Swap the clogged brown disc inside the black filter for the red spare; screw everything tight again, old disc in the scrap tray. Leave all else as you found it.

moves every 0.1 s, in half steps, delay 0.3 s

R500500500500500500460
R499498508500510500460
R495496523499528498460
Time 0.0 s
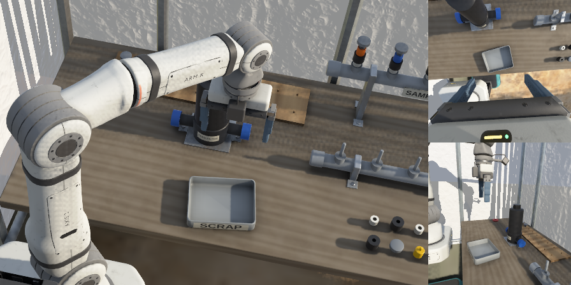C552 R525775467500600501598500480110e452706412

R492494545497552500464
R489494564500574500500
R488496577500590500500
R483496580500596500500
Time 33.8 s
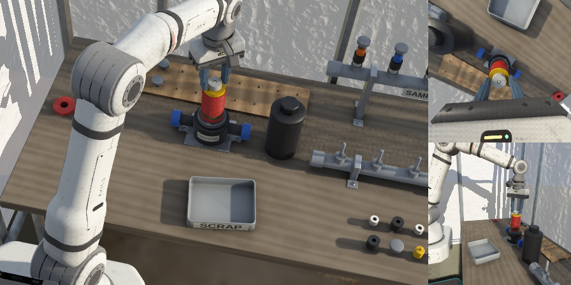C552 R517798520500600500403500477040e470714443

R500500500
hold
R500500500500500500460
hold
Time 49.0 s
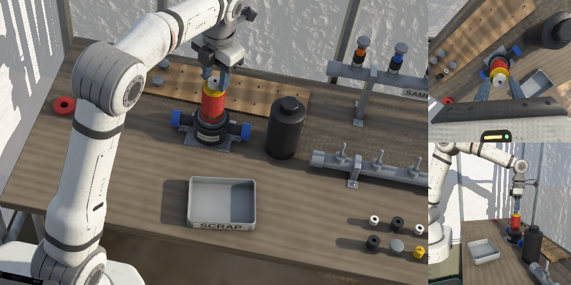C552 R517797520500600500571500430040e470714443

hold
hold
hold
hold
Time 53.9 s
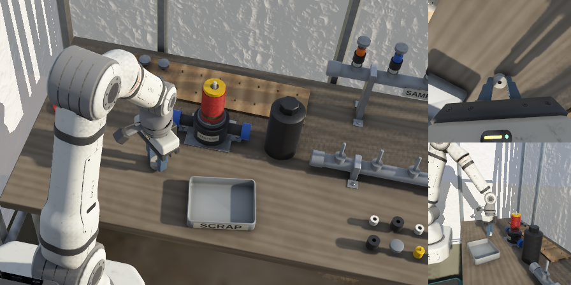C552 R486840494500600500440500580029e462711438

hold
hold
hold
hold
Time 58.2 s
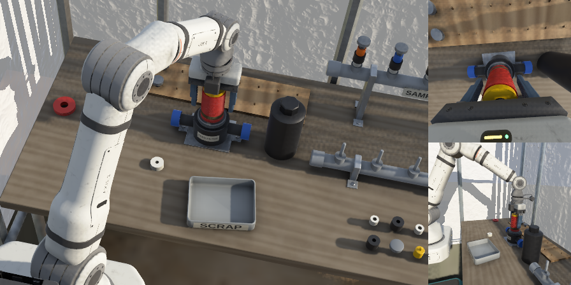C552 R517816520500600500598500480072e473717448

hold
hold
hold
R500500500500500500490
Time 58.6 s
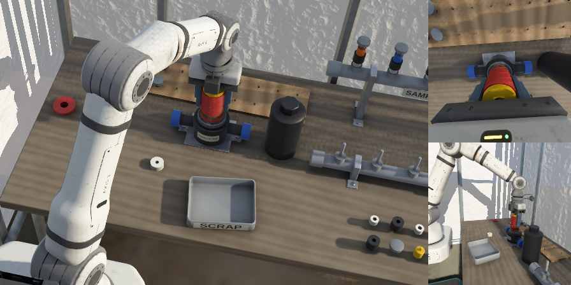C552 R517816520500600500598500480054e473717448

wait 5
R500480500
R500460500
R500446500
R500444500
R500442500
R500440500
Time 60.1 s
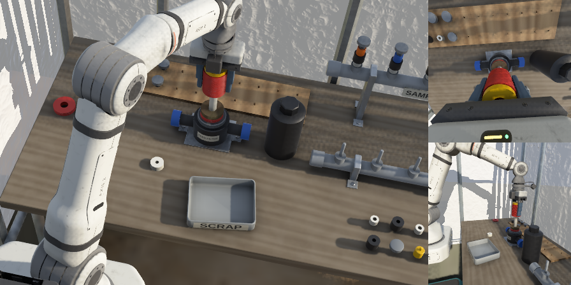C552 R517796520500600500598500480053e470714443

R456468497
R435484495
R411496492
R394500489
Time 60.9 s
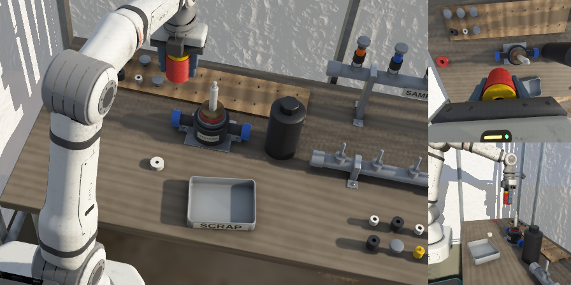C552 R490787517500600500598500480053e458709433

R463606497
R484614499
R496618498
R500616500
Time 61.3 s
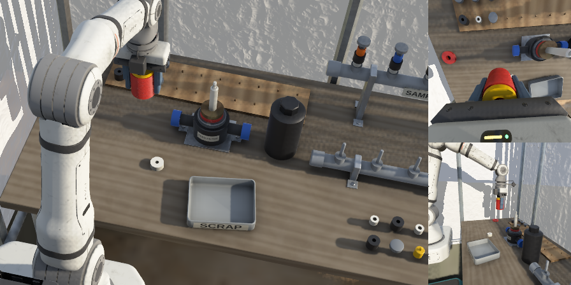C552 R476805516500600500598500480053e455709433

R500602500
R499582498
R500554497
R502534499
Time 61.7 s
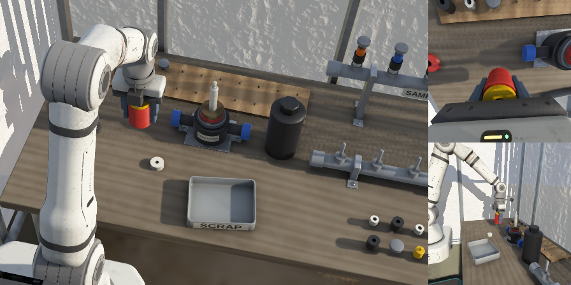C552 R476830516500600499598500480053e458713445

R500520500
R500514500
R500506500
hold
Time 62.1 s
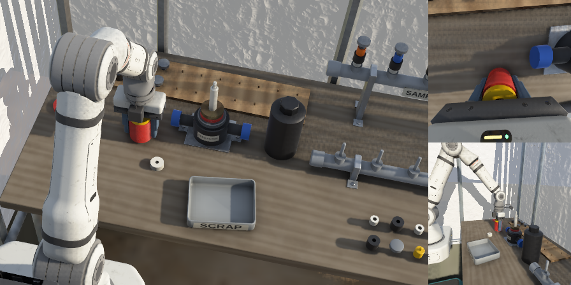C552 R476839516500600500598500479053e459716451

hold
R500500500
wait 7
R500500500500500500522
hold
hold
hold
hold
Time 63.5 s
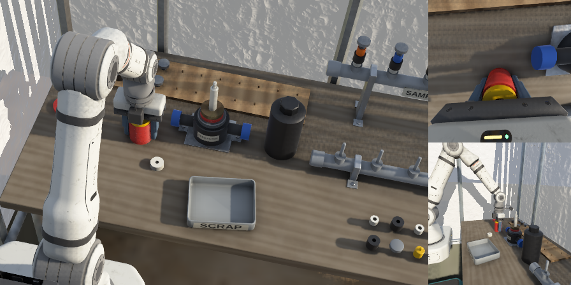C552 R476840516500600500598500480054e460716451

hold
hold
hold
R500476500
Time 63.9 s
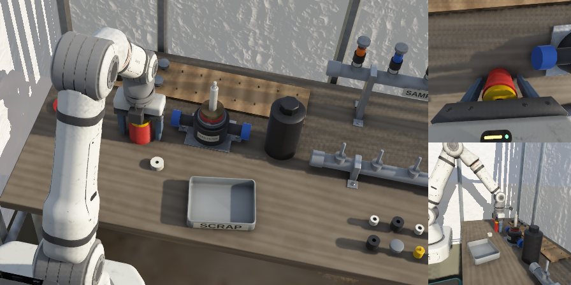C552 R476840516500600500598500480075e460716451

R500448500
R500414500
R500392500
R500378500
R503374500
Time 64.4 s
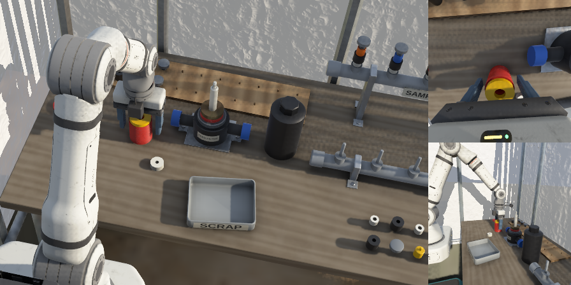C552 R476829516500600500598500480075e458713445

R517378503496500501500
R535388505491500501500
R566412507482500503500
R592438508473500504500
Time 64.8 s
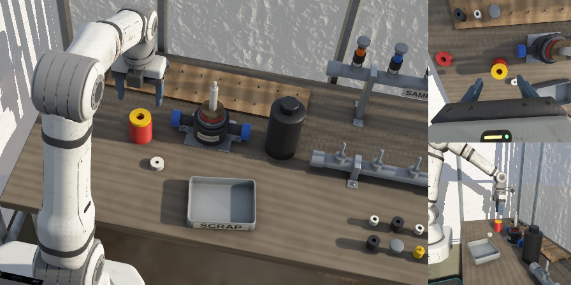C552 R477802516500600499598500480075e455709433

R611468512467502506500
R619490512466502507500
R610502510470500506500
R592510508475500506500
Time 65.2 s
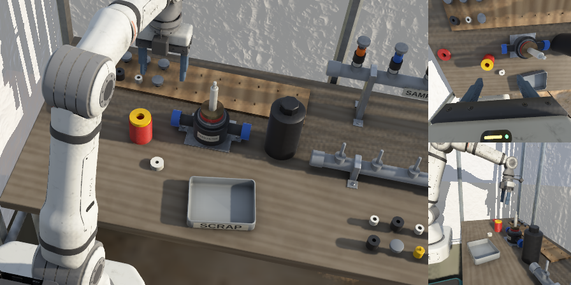C552 R494787518497598482598500480075e462713443

R568528506482500503500
R547552504487500502500
R524570500
R508582501
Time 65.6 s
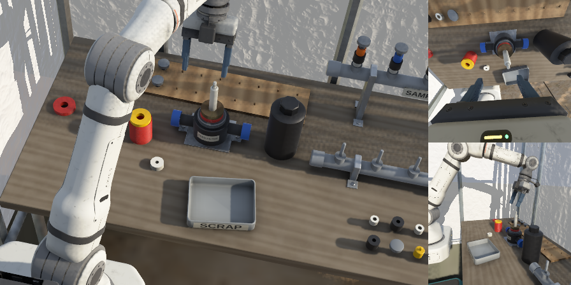C552 R514790520492593465598500479075e475723459

R500586500
R500584500
R500566500
R500546500
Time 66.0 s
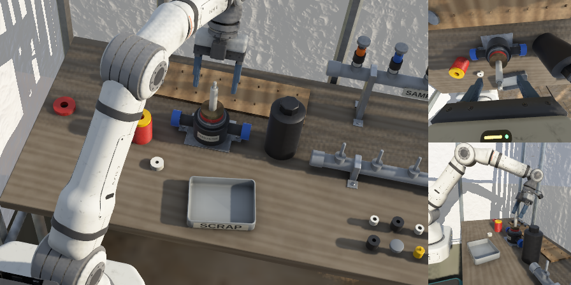C552 R517806520492592462598500479075e479728464

R499528498
R499518498
R500508500
R500502500
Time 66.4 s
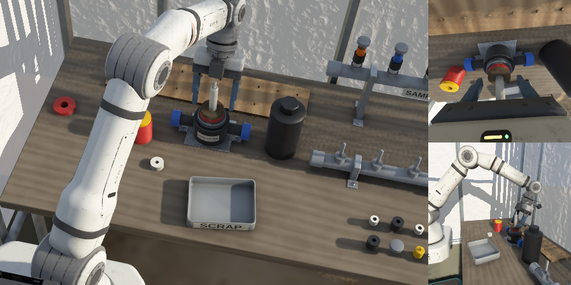C552 R517818520492592462598500479075e480730466

hold
hold
R500500500500500500470
hold
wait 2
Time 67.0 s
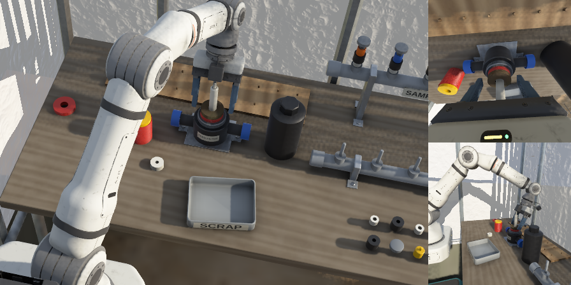C552 R517819520492592462598500479075e480730466

hold
hold
hold
R500500500500500500492
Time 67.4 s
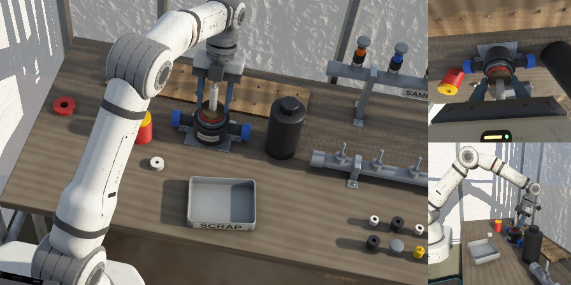C552 R517819520492592462598500479053e480730467

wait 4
R500480500
R500458500
R499446498
R500442500
R500442500
R500442500
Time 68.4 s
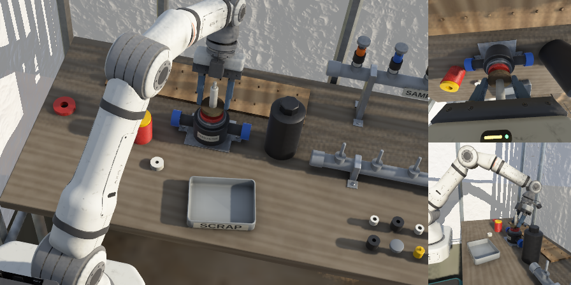C552 R517813520492592462598500479053e479728465

R502440499
R502440499
R501442494
R499446488
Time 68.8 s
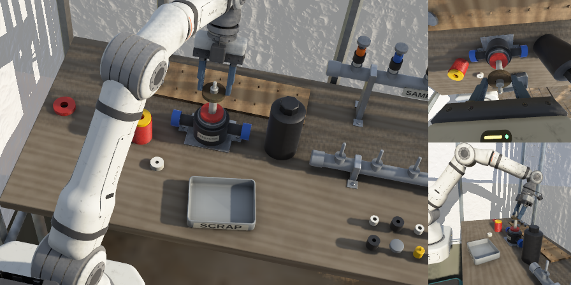C552 R517801520492592462598500480053e478726462

R502460469500498500500
R505474448500496500500
R507486419498496501500
R507494399498494501500
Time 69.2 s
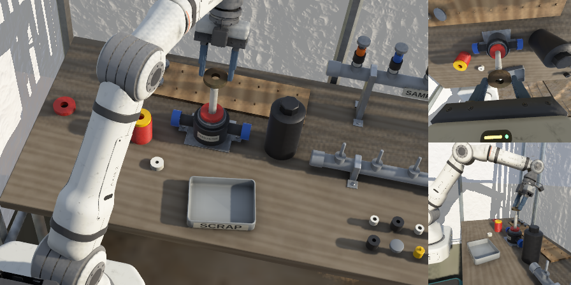C552 R517789518492592462598500480053e477723458

R508500384500492500500
R509502378500492500500
R509514378499492498500
R509534388499492498500
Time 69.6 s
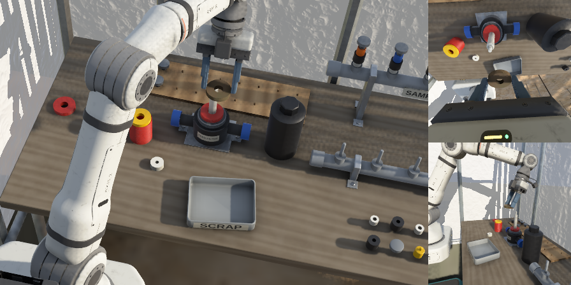C552 R519786500493592462599500484053e472715443

R507564409498490501500
R506590432498490501500
R504610460500492500500
R500616483500492500500
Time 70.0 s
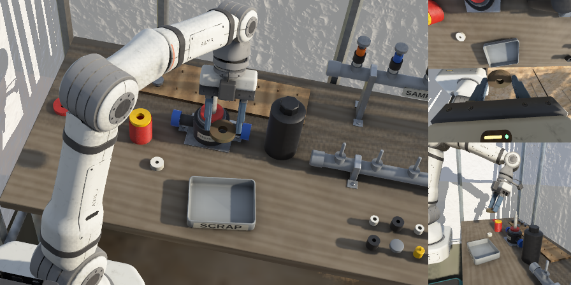C552 R521792475496592462599500490053e466710429

R500608497500492500500
R501592502502494499500
R498566501502496499500
R498540501
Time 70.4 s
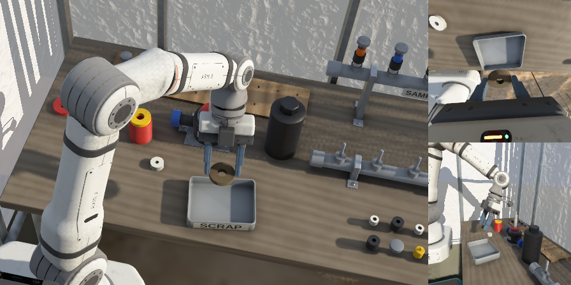C552 R522816467498592461600500496053e471712434

R500520500
hold
hold
hold
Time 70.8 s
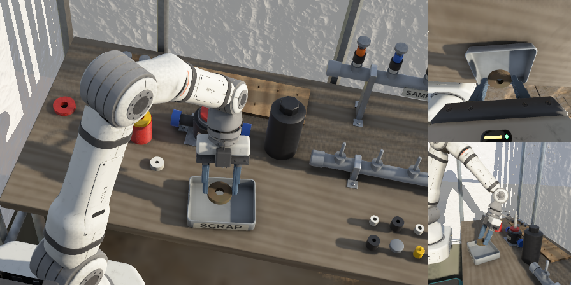C552 R522828467499592461600500498053e475714438

hold
R503516500
R506534501
R507542500
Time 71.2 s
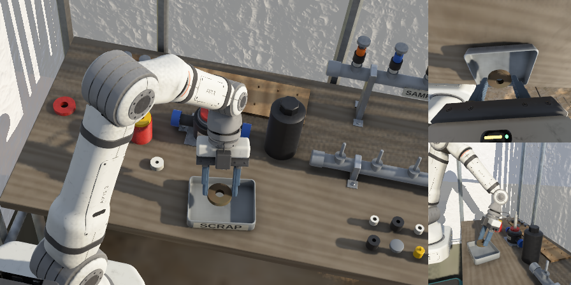C552 R522829467499592461600500498053e475714438

R504536499
R502526499
R502516499
R502508499
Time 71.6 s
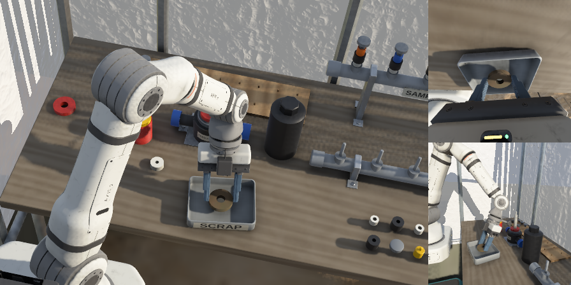C552 R523836467499592461600500498053e479716442

R500502500
hold
hold
R500500500500500500513
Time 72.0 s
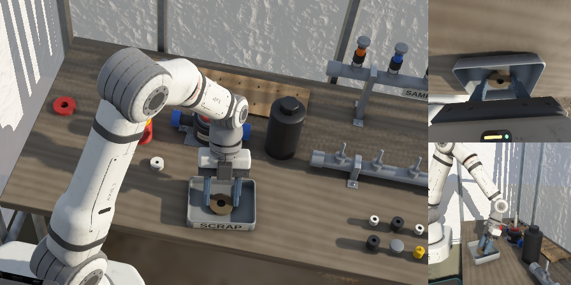C552 R523839467500592461600500498053e480717443

hold
hold
hold
hold
hold
